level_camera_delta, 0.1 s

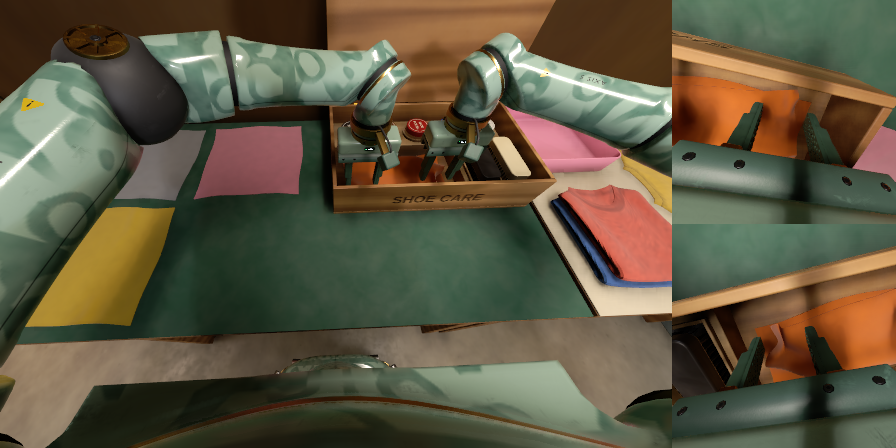R 229 385 353, 1 100 -2, -100 1 -5, 50. L 58 385 337, 0 100 -1, -100 0 -4, 50. Base. Head -3 60. Camera 1195, 0 87 50, 100 0 0

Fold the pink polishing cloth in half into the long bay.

R500498501500500500500 L499498501500500500500 B500500500 E500500
